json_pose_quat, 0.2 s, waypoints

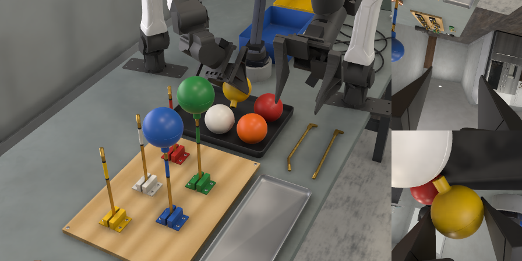R 214 15 78, -47 60 -65, -51 -78 -36, 74. L 501 231 267, 91 -13 -40, 14 99 -1, 75. Camera 1339 393 842, -73 -32 -60, -37 93 -4
{"right": {"position": [0.214, 0.015, 0.078], "rotation": [0.269, -0.888, 0.191, 0.321], "gripper": 0.074}, "left": {"position": [0.501, 0.231, 0.267], "rotation": [0.546, 0.055, 0.835, -0.044], "gripper": 0.075}}

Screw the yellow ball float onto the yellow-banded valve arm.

{"right": {"position": [0.235, 0.018, 0.114], "rotation": [0.293, -0.871, 0.228, 0.322], "gripper": 0.069}}
